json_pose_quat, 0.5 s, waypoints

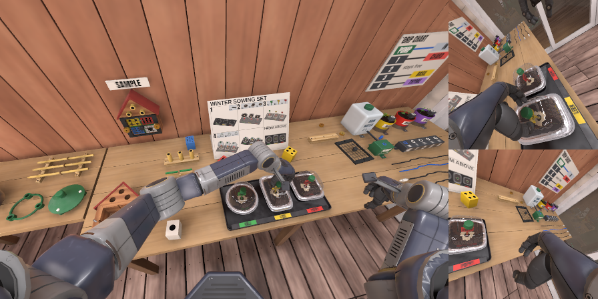R 363 -480 1013, 0 0 -100, 82 -57 0, 38, tips 15 20 124, 24 73 125, 7 73 125, -10 40 66, -21 39 60. L 467 -225 939, -1 0 -100, -38 92 0, 42, tips 15 -18 124, 23 -76 125, 6 -75 125, -10 -40 63, -22 -39 57. Base. Head 0 49. Camera 111 -2 1549, 66 0 -75, 0 -100 0
{"right": {"position": [0.363, -0.480, 1.013], "rotation": [0.001, -0.885, -0.466, 0.000], "gripper": 0.038, "thumb": [0.015, 0.020, 0.124], "index": [0.024, 0.073, 0.125], "middle": [0.007, 0.073, 0.125], "ring": [-0.010, 0.040, 0.066], "little": [-0.021, 0.039, 0.060]}, "left": {"position": [0.467, -0.225, 0.939], "rotation": [0.006, 0.195, -0.981, -0.001], "gripper": 0.042, "thumb": [0.015, -0.018, 0.124], "index": [0.023, -0.076, 0.125], "middle": [0.006, -0.075, 0.125], "ring": [-0.010, -0.040, 0.063], "little": [-0.022, -0.039, 0.057]}, "base": [0.000, 0.000, 0.000], "head": [-0.001, 0.849]}

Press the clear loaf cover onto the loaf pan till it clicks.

{"right": {"rotation": [0.000, -0.885, -0.466, 0.000], "thumb": [0.015, 0.021, 0.124], "middle": [0.007, 0.074, 0.125], "little": [-0.021, 0.039, 0.059]}, "left": {"position": [0.464, -0.225, 0.980], "gripper": 0.035, "thumb": [0.015, -0.020, 0.124], "index": [0.023, -0.073, 0.125], "middle": [0.006, -0.073, 0.125], "ring": [-0.010, -0.040, 0.066], "little": [-0.021, -0.039, 0.060]}}
